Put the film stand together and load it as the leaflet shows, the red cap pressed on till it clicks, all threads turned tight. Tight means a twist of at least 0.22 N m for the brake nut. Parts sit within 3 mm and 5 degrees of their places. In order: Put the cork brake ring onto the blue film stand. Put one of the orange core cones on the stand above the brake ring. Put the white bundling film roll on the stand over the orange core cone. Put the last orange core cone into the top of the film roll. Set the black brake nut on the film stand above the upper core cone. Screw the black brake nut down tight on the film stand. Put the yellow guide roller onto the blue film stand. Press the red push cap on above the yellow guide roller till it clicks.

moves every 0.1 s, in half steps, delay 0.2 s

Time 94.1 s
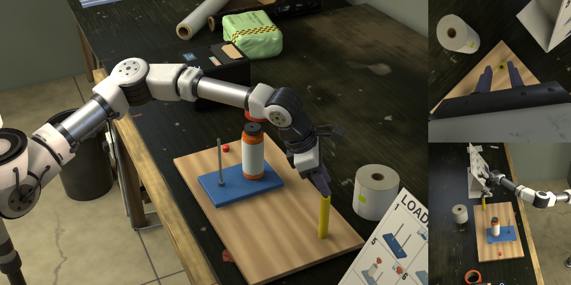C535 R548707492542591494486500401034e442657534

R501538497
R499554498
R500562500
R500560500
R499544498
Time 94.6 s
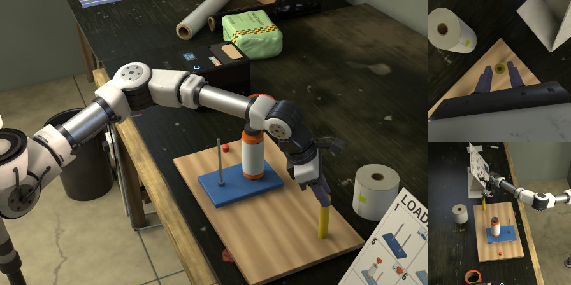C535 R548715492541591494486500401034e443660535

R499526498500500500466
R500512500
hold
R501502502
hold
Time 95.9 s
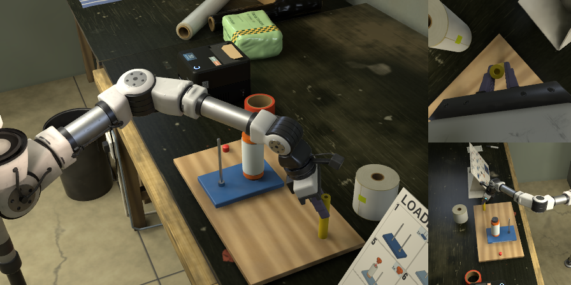C535 R548725492541591494486500401021e443664535

R493448504
R485452510499498498500
R468452524500492500500
R449448536500486500500
R433448544500484500500
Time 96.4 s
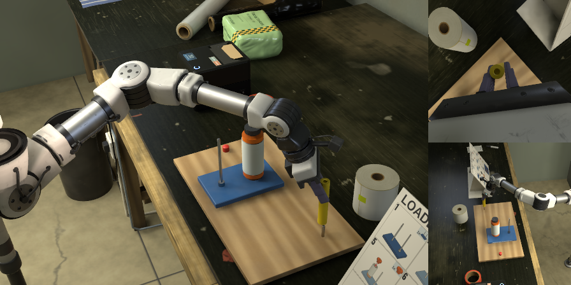C535 R547714492542591494486500401021e441658536

R423450551498482501500e431484548
R418450554498480501500e428496550
R417452555498480501500e428504548
R417454555500480500500e426496540
R415456556500478500500e422492535
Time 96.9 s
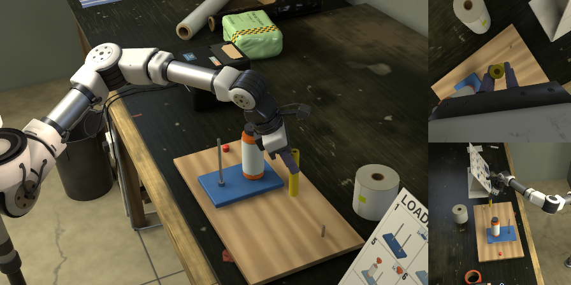C535 R529699504543590501501500400021e424651547

R415458556501478502500e427508534
R415458556499480503500e426510530
R419462556498480501500
R422462552498480501500
R432468545500484500500
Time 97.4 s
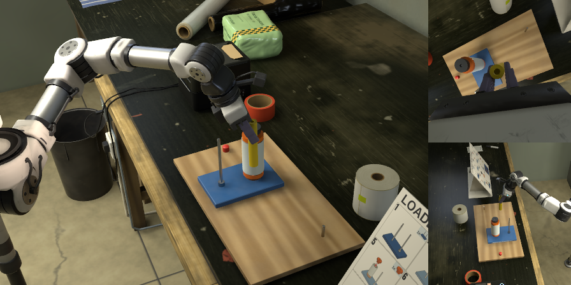C535 R506687519542590509520500402021e404652556

R442474539501486502500
R453480531501488502500
R463484524500492500500
R477488515498494501500
R485494510
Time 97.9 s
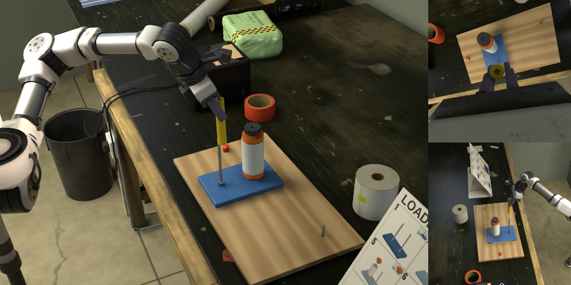C535 R489680530540591515534501406021e386649559

R493496504500498500500
hold
hold
hold
hold
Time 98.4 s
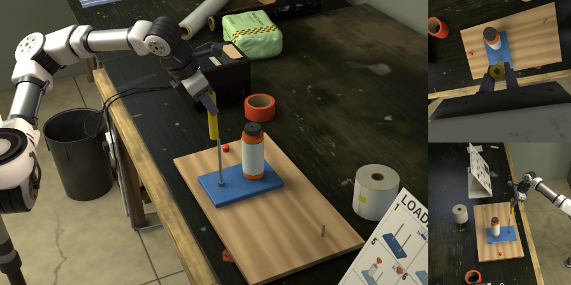C535 R486678533539591516537500407021e383648559

R504502509
R508502519
R510508527
R512514528
R508524519
R504528509
R502524503
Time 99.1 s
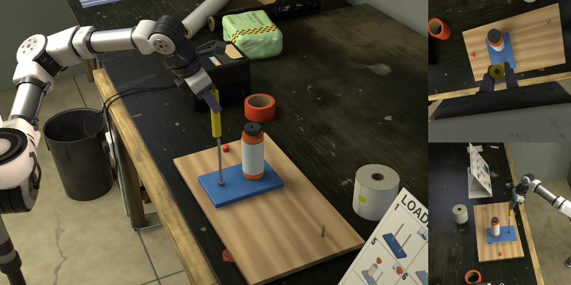C535 R487679537539591515537500407021e383650559

R500520500
hold
hold
hold
hold
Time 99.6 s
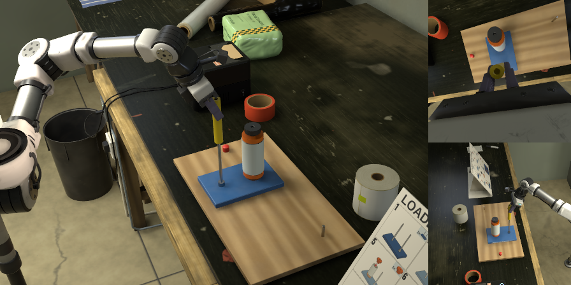C535 R488685539539591516537500407021e383653560

R500510500
R500522500
R500540500
R500556500
R500572500
R499580498
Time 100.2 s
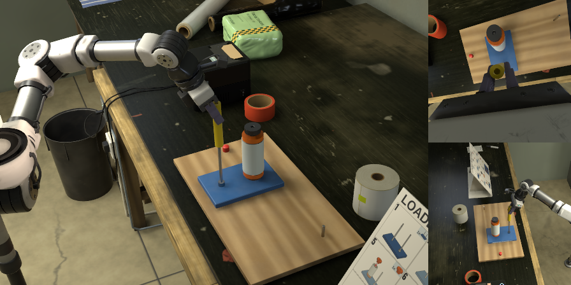C535 R488690539539591516537500407021e382655561

R499582498
R499576498
R499562498
R499548498
R499532498
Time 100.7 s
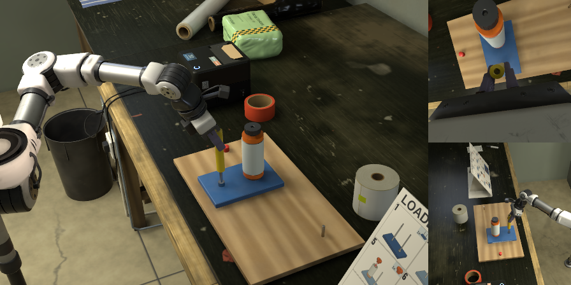C535 R488710539539591516537500407021e381664563

R499520498500502500513
hold
R499502498
hold
hold
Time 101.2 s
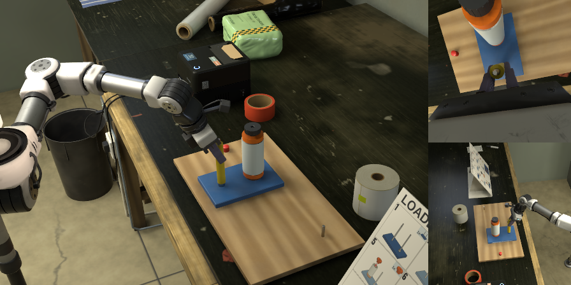C535 R488718539539591515537500407021e381668564

hold
hold
hold
R499490498
R496478498
R492460498
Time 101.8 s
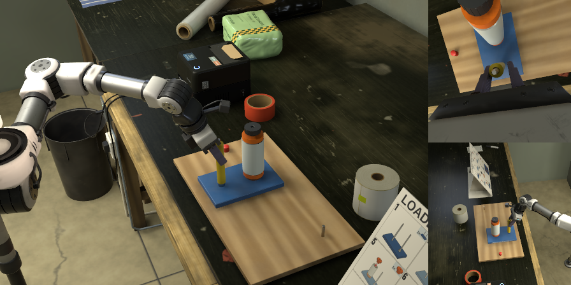C535 R488718539539591515536500407034e381668564

R484442498500498500500
R481420503
R478408507500498500497
R481414518501496502497
R486432529501494502500
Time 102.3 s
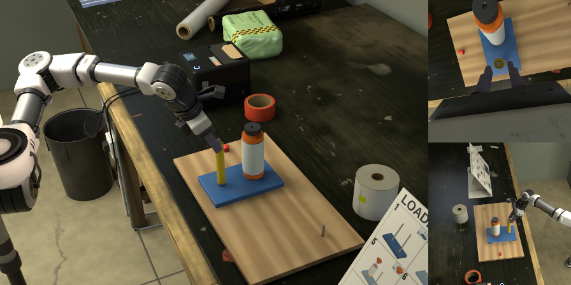C535 R486708539540591516537500407034e378662563

R493458540500492500500
R498486552500490500500
R506516563500490500500e497520507
R511540572500488500500
R515562574500488500500
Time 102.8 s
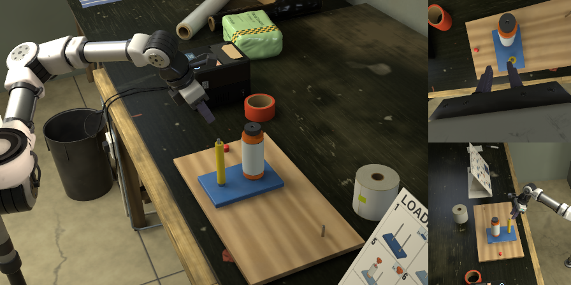C535 R482690547538591518542500409031e375655561

R516572575500488500500
R519580572500490500500
R520584566502490499500
R519586562502490499500
R519584557500492500500
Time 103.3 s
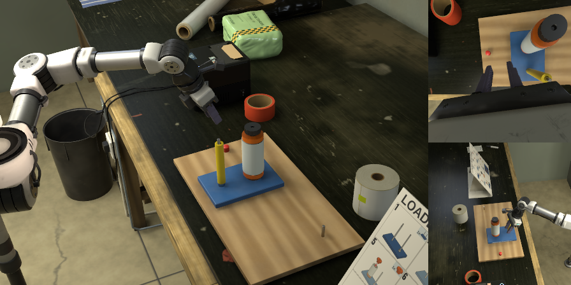C535 R486706567536591521552500414031e376665564

R517578551500492500500
R516570542502494499500
R513558530502496499500
R508546523
R504532514500498500500
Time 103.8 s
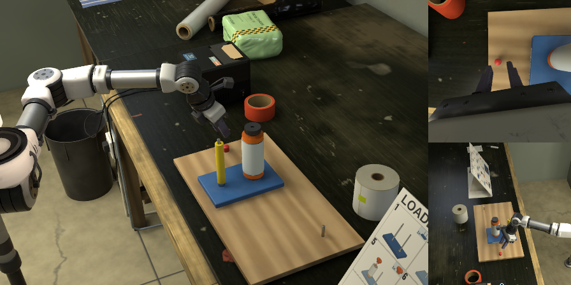C535 R491727581534591524558500419031e381676565

R503520508
hold
hold
R500500500
hold
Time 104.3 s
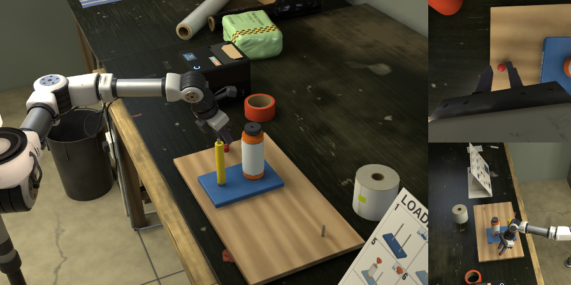C535 R492735585534591525559500419031e382680565

R500500500
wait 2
R502506499
R503516501
R503528501
R501534502
R500530500
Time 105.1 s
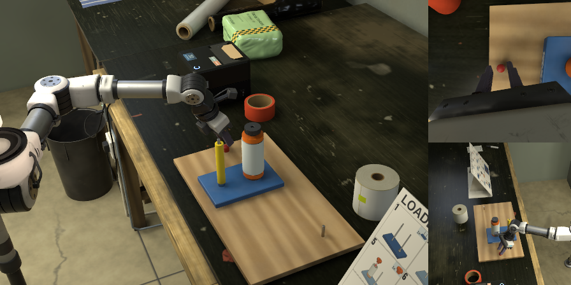C535 R493737585534591525559500419031e383681565

R500520500500500500469
R500510500
hold
hold
R500500500
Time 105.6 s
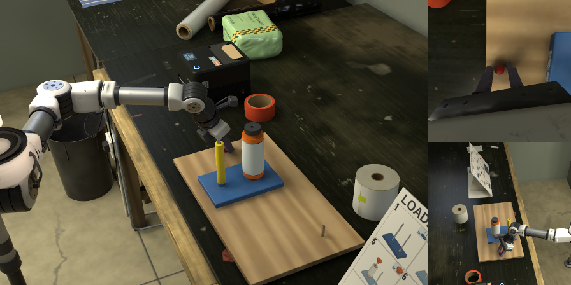C535 R493743585534591525559500419031e383684565

hold
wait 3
R500490500
R499476498
R497456488
R494440473
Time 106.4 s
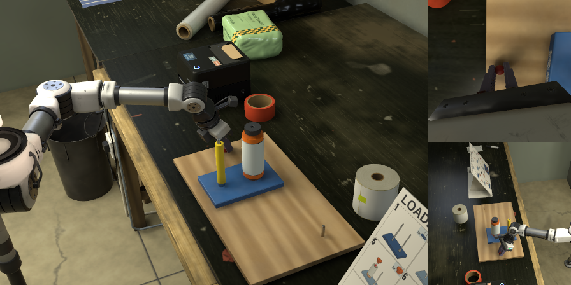C535 R493743585534591525559500419019e383684565

R489424454
R487416441
R485412433500498500500
R484414432
R485418431
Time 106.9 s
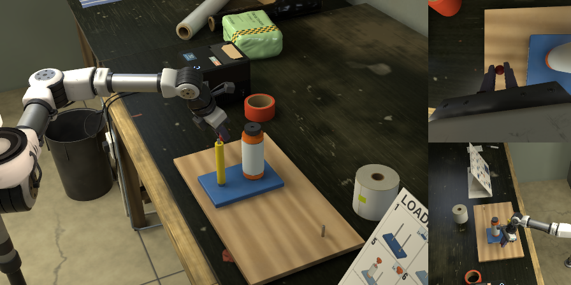C535 R491725576534591525559500419019e380674565

R486424432
R486432440
R488442446
R490454456
R494466466
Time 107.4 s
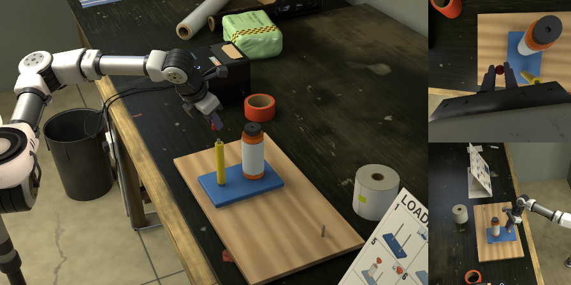C535 R487706560534591526560501420019e379662563

R496478479
R498486487
R498494494
hold
hold
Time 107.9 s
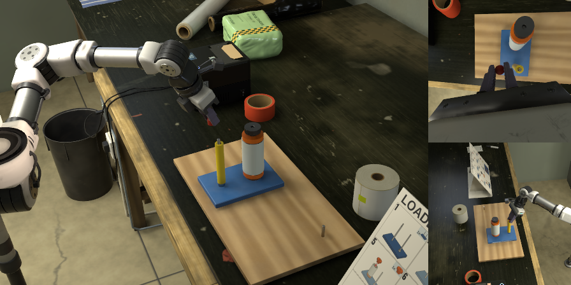C535 R485696550533591526560501420019e379656562

hold
hold
R503500493
R507500486
R512500471
R515502461
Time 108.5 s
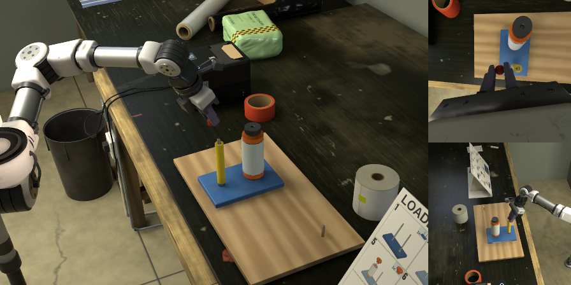C535 R485696549534591525560500420019e380656562

R517510460
R514516467
R508518480
R503516491
hold
